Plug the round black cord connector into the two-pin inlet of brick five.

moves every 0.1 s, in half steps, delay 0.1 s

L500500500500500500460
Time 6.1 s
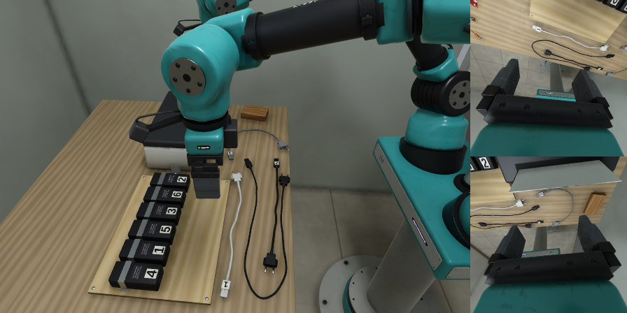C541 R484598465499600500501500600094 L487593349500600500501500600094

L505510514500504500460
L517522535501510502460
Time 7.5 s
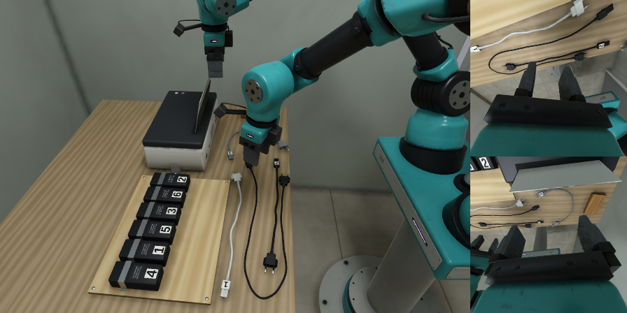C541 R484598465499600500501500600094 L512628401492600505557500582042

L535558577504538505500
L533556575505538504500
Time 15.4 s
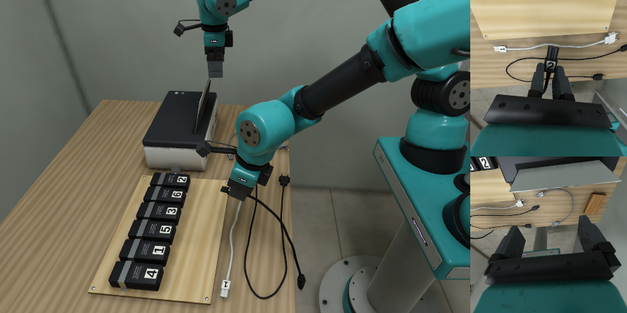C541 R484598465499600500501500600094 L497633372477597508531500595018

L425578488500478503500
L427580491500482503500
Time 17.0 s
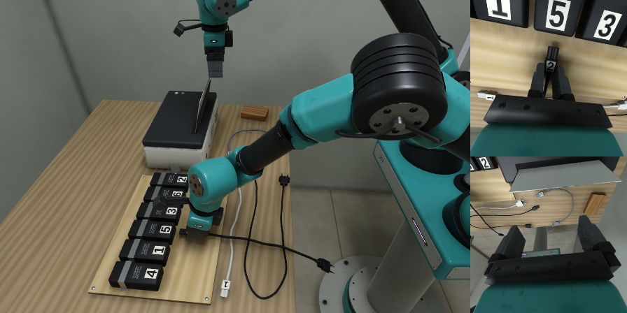C541 R484598465499600500501500600094 L472665370475597503511500599018

L486510495
L485508497498500501500
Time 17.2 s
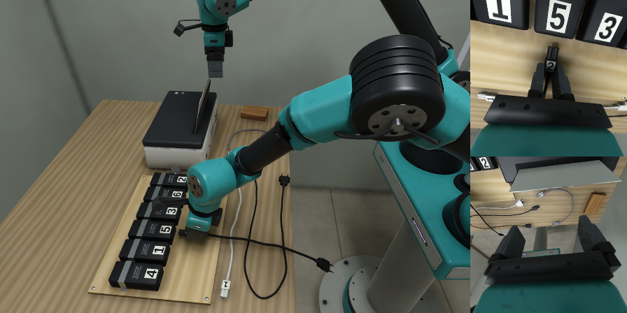C541 R484598465499600500501500600094 L471666370475597503511500599018

L487504500
L490502500
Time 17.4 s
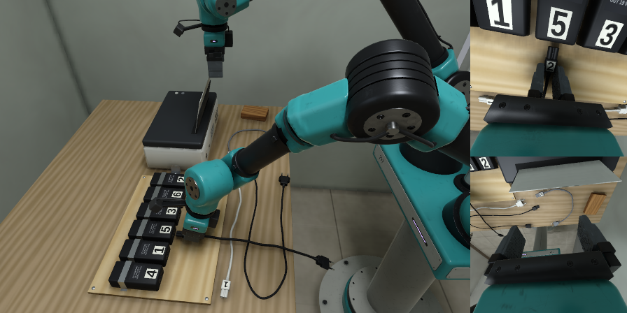C541 R484598465499600500501500600094 L470666370474597502511501599018

L490500500
L490498500
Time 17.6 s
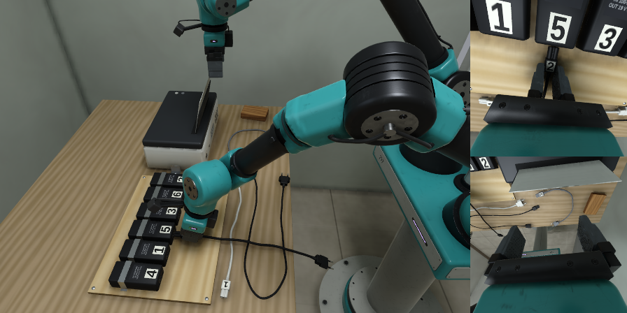C541 R484598465499600500501500600094 L468666370474597502511501599018

L491500502
hold
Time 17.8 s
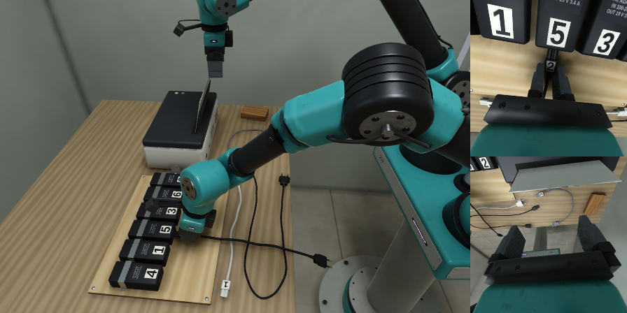C541 R484598465499600500501500600094 L468666370474597502511501599018

hold
L498500501
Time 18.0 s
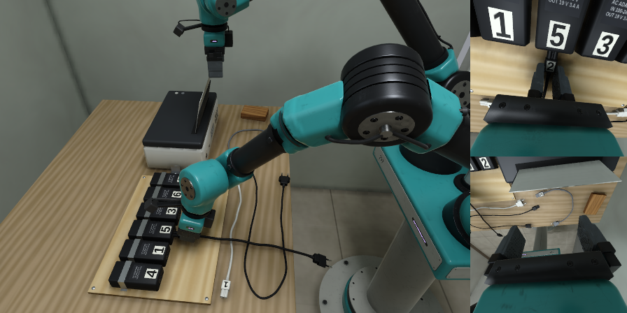C541 R484598465499600500501500600094 L467666370474597502511501599018

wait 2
L493500501
L487500503
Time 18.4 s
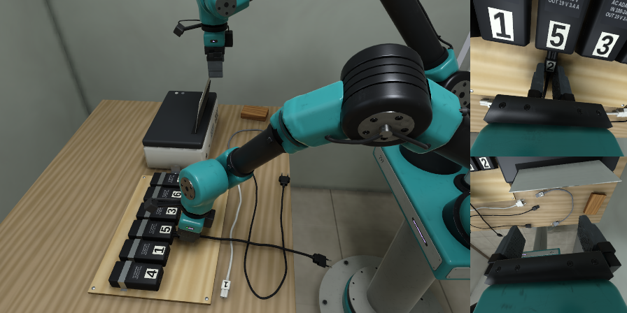C541 R484598465499600500501500600094 L467666370475597502511501599018

L482500504
L482500504
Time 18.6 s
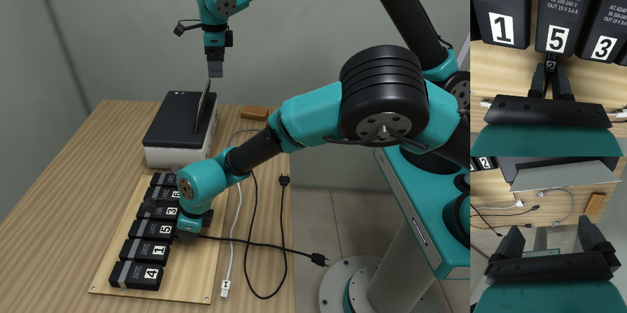C541 R484598465499600500501500600094 L466666370475597502511501599018

L481500502
L481500502
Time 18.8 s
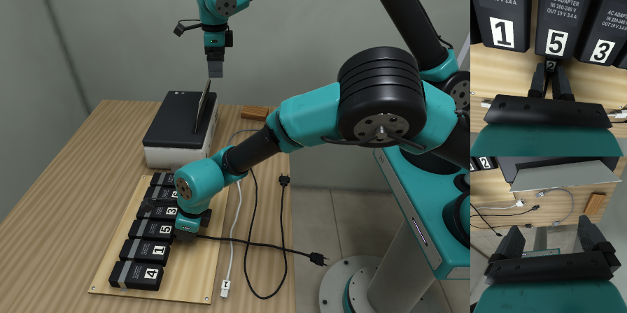C541 R484598465499600500501500600094 L465666370475597502511501599018

hold
hold
